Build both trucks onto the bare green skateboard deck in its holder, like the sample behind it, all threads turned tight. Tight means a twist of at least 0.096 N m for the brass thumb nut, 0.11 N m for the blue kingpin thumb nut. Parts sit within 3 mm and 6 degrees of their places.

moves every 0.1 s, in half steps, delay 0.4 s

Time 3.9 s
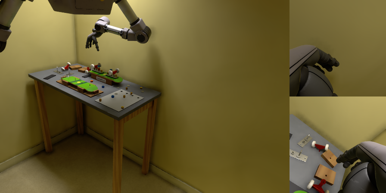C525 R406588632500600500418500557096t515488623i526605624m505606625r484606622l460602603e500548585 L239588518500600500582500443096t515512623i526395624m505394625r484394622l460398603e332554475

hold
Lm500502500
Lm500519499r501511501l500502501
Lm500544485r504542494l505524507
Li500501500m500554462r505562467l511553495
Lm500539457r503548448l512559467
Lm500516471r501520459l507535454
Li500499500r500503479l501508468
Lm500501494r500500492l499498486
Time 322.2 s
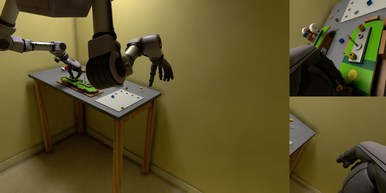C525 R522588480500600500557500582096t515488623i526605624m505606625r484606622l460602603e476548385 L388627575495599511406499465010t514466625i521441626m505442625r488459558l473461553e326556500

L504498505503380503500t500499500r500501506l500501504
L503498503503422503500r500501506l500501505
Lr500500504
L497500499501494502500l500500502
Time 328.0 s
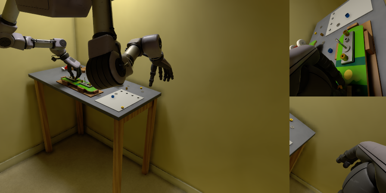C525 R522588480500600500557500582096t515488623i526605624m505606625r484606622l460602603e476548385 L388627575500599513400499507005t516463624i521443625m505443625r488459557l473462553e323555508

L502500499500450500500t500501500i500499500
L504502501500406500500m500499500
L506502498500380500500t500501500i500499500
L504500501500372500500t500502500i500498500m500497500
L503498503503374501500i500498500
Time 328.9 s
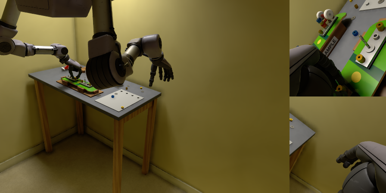C525 R522588480500600500557500582096t515488623i526605624m505606625r484606622l460602603e476548385 L388627575492599508422499437011t516466624i522440625m505440625r488459557l473462553e335560488

L501498502501466504500t500501500i500499500m500499500r500501506l500501505
Lr500500506l500500504
Ll500500503
Lt500499500i500501500m500501500r500500503
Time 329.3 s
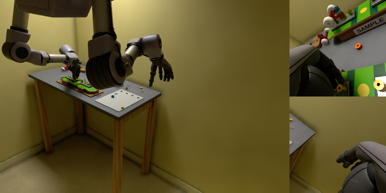C525 R522588480500600500557500582096t515488623i526605624m505606625r484606622l460602603e476548385 L389627575489599498507499400013t515467624i522439625m505439625r488459558l473462553e362565479

Lt500496500i500504500m500505500
L500502500t500496500r500500501
L500502500500502500500t500496500i500504500m500505500
L500502500500510500500t500501500i500505500m500500501
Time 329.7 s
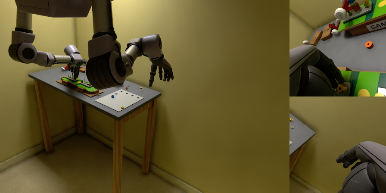C525 R522588480500600500557500582096t515488623i526605624m505606625r484606622l460602603e476548385 L389627575488599498513500401015t515468624i522438625m505438625r489460565l473462559e363565479

L499502498500550500500t500499500i500501500m500501500
L499502496500596500500t501492498i500503499m500504498r500500499l500500499
L494500496500620500500t501485495i500505498m500508496r500500497l500500497
L494500496499626498500t502480492i499509496m500510495
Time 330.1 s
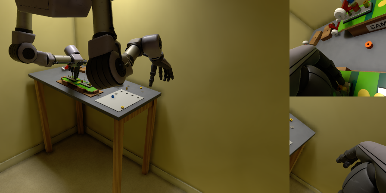C525 R522588480500600500557500582096t515488623i526605624m505606625r484606622l460602603e476548385 L389627575487599498512500401008t515465625i521442625m505442626r489460566l473462559e362565479

L497498497499626498500t501482493r500500497l500500498
L497498499499628498500t501482493i499511496m500510495r500500497l500500498
L497498499499626498500r500500497l500500498
L496498499499618498500r500500497l500500498
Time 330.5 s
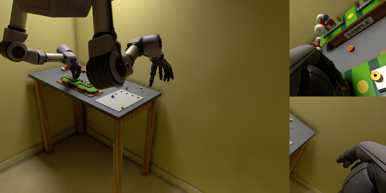C525 R522588480500600500557500582096t515488623i526605624m505606625r484606622l460602603e476548385 L389628575488599505459499409006t516464624i521442626m505443625r489460565l473462558e349563480

L498496501499578496500
Li499510496r500499497l500499498
hold
Lt500488496i499507498m500507497r500499498l500499498
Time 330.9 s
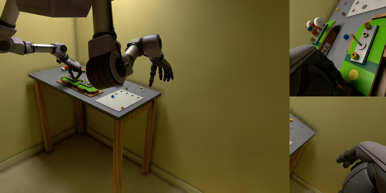C525 R522588480500600500557500582096t515488623i526605624m505606625r484606622l460602603e476548385 L388628575497599513401499484005t516463624i521443625m505443625r489460561l473462555e324556503

Lr500499499
Lr500499499l500499499
Lr500499499
hold
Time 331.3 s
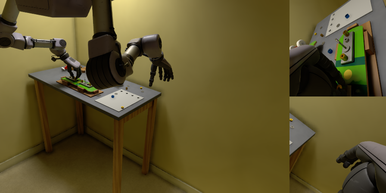C525 R522588480500600500557500582096t515488623i526605624m505606625r484606622l460602603e476548385 L388628575501599513400500507005t515463624i521443625m505443625r488459557l473461552e323555508

hold
Lt500493498i500503499m500504499
L502498499500492500500t500499500i500500501m500501500
L504500499501450502500t500501500i500499500m500499500
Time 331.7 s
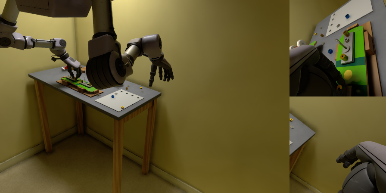C525 R522588480500600500557500582096t515488623i526605624m505606625r484606622l460602603e476548385 L388627575501599512400500507005t515464624i521443625m505443625r488458556l472460551e323555508

L504500501501406502500
L506500498500382500500t500500499i500499499m500498499
L504498501502374499500t500500499
L505500502503370501500t500503500i500496500m500496500
L503500503501372502500i500497500m500497500
L504500505501372502500t500501500i500497500r500501501l500500501
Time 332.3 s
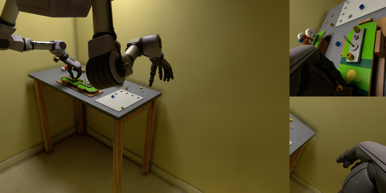C525 R522588480500600500557500582096t515488623i526605624m505606625r484606622l460602603e476548385 L388627575496599512403499475009t515466625i521442626m505442626r488458556l472460551e326557499

L501498504503382501500r500501505l500501504
L503498501503420503500r500502506l501502505
L501500502501466504500r500502506l500502505
Lt500501500r500501505l500501504
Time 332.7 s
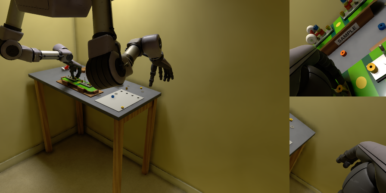C525 R522588480500600500557500582096t515488623i526605624m505606625r484606622l460602603e476548386 L389627575489599504458499409015t515468624i522439625m505438625r488458556l472460551e348563480

Ll500500503
L499500498r500500502
hold
Lt500497500i500504500m500503500r500500501
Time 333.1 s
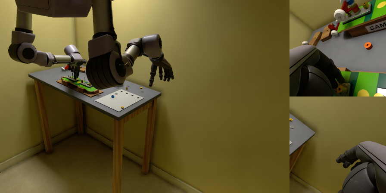C525 R522588480500600500557500582096t515488623i526605624m505606625r484606622l460602603e476548385 L389627575488599498513500401015t515468624i522437625m505438625r489460562l473462556e363565479

L497502499502502499500t500496500i499505500m500504500
L497504499t500496500i499506500m500504500
L497504499500502500500t500496500i499506500m500505500
L499502498500528500500t500499500i500501499m500505500
L499502496498574501500t501498499i500504498m500501499
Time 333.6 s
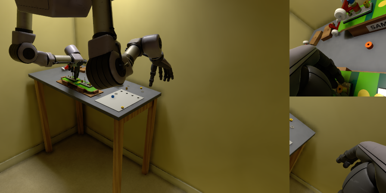C525 R522588480500600500557500582096t515488623i526605624m505606625r484606622l460602603e476548385 L389627575487599498513500401015t515468624i522438626m505439625r489460566l473462559e363565479

L496502495500610500500t502490497i499507498m500503498r500499498l500500499
L496500495499624498500t502483494i499511496m500506496r500500497l500500497
L497498497499610498500t501481493i499512496m500507497r500500497
L499498498499576498500r500500497l500500498
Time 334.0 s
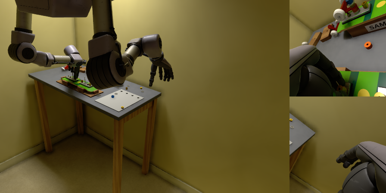C525 R522588480500600500557500582096t515488623i526605624m505606625r484606622l460602603e476548385 L389627575488599499506500400008t514466625i521443626m505443626r489460566l473462559e361565479

L499498498499554498500m500507497r500500497l500500498
L499500498499544498500r500500497l500500498
L498500501499540498500t502488496i499508497m500504498r500500497l500500498
L500498500500540500500t502487496i499509497m500505498r500499497l500499498
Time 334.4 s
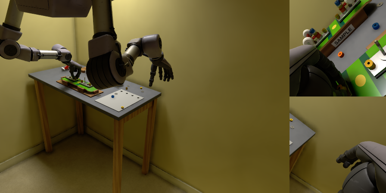C525 R522588480500600500557500582096t515488623i526605624m505606625r484606622l460602603e476548385 L388628575490599508435499424005t515463624i521443626m505444624r489460563l473462557e340561483

L498500501500556500500t501488496i499508497m500504498l500499498
L497502499500586500500t501486495i499509496m500505497r500499498l500499498
L496500501499590498500t501487496i499508497m500504498r500499498l500499498
L498498501499558498500t502485495i499509497m500505498r500499499
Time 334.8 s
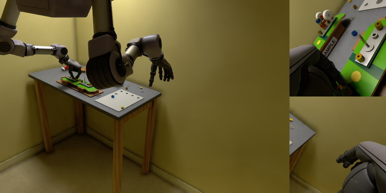C525 R522588480500600500557500582096t515488623i526605624m505606625r484606622l460602603e476548385 L388628574494599511413500451005t515464624i521443626m505444625r489460559l473462554e331558491

Lt502484494i499510496m500506497r500499499l500499499
L501500497498502501500t502486494i499510496m500506497
Lt501488496i499508497m500504498
hold
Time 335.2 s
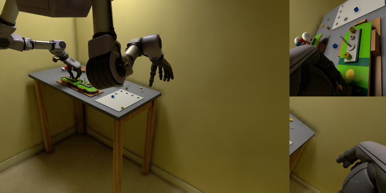C525 R522588480500600500557500582096t515488623i526605624m505606625r484606622l460602603e476548385 L388628575501599513400500505005t515464624i521443626m505444625r488458556l472461551e323555508

Lt501493498i500504499m500502499
L500500500500498500500t500499500i500501500m500501500
L500500500500476500500t500500499i500499500m500499500
L502500499500432500500t500500499
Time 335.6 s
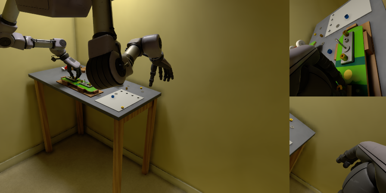C525 R522588480500600500557500582096t515488623i526605624m505606625r484606622l460602603e476548385 L388628574501599512400500508005t515464624i521443625m505444624r488457556l472460551e323555508

L502500499500394500500t500500499i500499500m500499500
L504500499500380500500t500501500m500499499
L503500501501378502500t500503500i500497499m500498499
L503500501501376502500
L505500502503372501500t500501500
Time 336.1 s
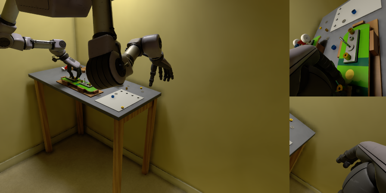C525 R522588480500600500557500582096t515488623i526605624m505606625r484606622l460602603e476548385 L388628575498599512401500487009t514466624i521442626m505442625r488457556l472460551e324555503

L504500505503374503500t500499500
L504498505503390503500i500501500
L501498504503434503500
Lt500500501i500499501m500499501r500502505l500501504
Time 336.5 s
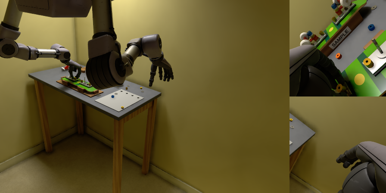C525 R522588480500600500557500582096t515488623i526605624m505606625r484606622l460602603e476548385 L388628574491599505444499417014t514468623i522439625m505440624r488457556l472460551e342562482

Lr500501505
Lt500501501i500499500r500501505l500501505
Lr500501505l500501504
Lt501501500r500501505l500501504
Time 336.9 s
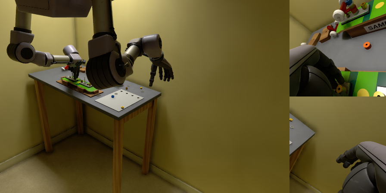C525 R522588480500600500557500582096t515488623i526605624m505606625r484606622l460602603e476548385 L389627575489599499512500401013t514467623i522439625m505439624r488457556l472460551e362565479

hold
hold
Lr500500501
hold
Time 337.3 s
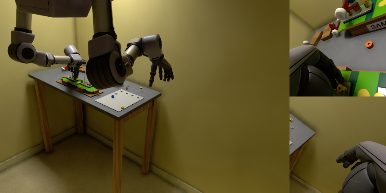C525 R522588480500600500557500582096t515488623i526605624m505606625r484606622l460602603e476548385 L389628575488599499513501401015t514468625i522438625m505438625r489460563l473462557e362565479

hold
Lt500497500i500503500m500503500
L500500500497500499500t500495500i500505500m500505500
L500502500t500495500m500505500
L500502500500510500500t500495500i500501500m500505500
L499502498500552500500t500496499i500502499m500501499
L498502494500596500500t501489496i500506498m500504497r500500498l500500499
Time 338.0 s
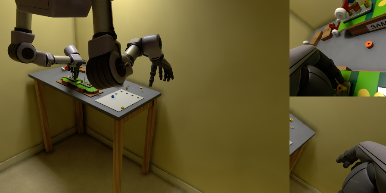C525 R522588480500600500557500582096t515488623i526605624m505606625r484606622l460602603e476548385 L389628575488599499513500401012t515467624i522439625m505440625r489460566l473462559e362565479

L496500495500618500500t502483493i499509497m500507496r500500497l500500497
L497500497500620500500t501482492i499511496m500508496r500500497
L497498499501592497500t501483493r500500497l500500498
L499498498501562497500m500508496r500500497l500500498
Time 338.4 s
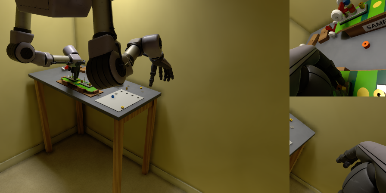C525 R522588480500600500557500582096t515488623i526605624m505606625r484606622l460602603e476548385 L389628575488599500499499400007t515464625i521441625m505443626r489460566l473462559e359565479

L499498498499546498500r500500497l500500498
L500498500497542499500r500500497l500500498
L500500500500490500500
Lr500499497l500499498
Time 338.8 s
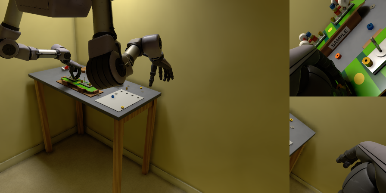C525 R522588480500600500557500582096t515488623i526605624m505606625r484606622l460602603e476548385 L388628575491599509430500429004t516462623i521442625m505444624r489460562l473462556e338561485

hold
hold
Lr500498499l500499499
Lt501489496i500506498m500505498r500499500
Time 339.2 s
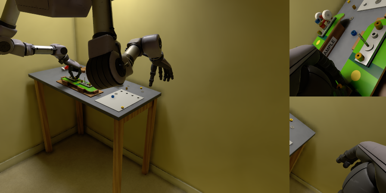C525 R522588480500600500557500582096t515488623i526605624m505606625r484606622l460602603e476548385 L388628575493599510417500445004t516462624i521442625m505444624r489460559l473462554e332559490

L502500499500498500500t500497499i500501499m500501499r500501500
L502500499500488500500t500501500i500499500m500499500l500501501
L503498501500464500500
L505498502500440500500i500499500m500499500
